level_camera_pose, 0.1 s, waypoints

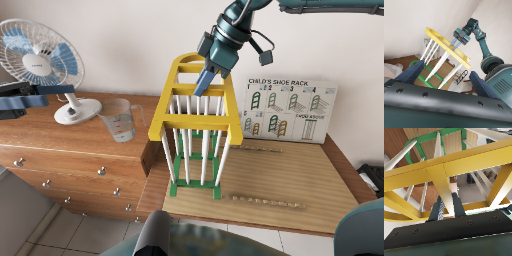R 19 183 352, -41 90 13, -7 11 -99, 22. L -301 172 301, 97 7 24, 25 -29 -92, 110. Base. Camera 582, 0 67 74, 100 0 0
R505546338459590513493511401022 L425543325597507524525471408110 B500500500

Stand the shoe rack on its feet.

R507541335457589517499518402000
